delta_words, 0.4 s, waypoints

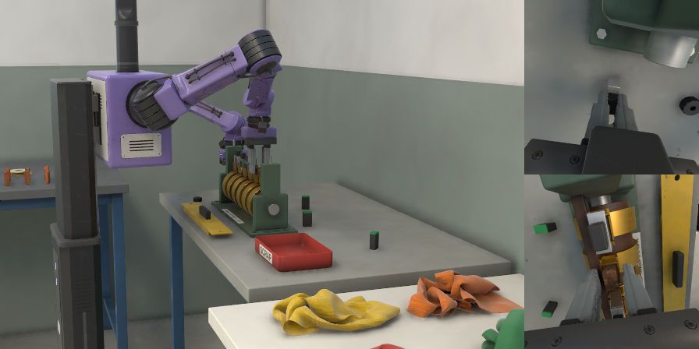R -10 367 2181, 0 100 0, -95 0 -31, 30. L -95 485 2546, 0 100 0, -95 0 -30, 12. Base. Camera 1356, 0 17 98, 100 0 0

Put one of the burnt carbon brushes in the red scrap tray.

R down 1 away 1 tipaway 0 close 18 L right 0 ccw 1 close 12 B500500499
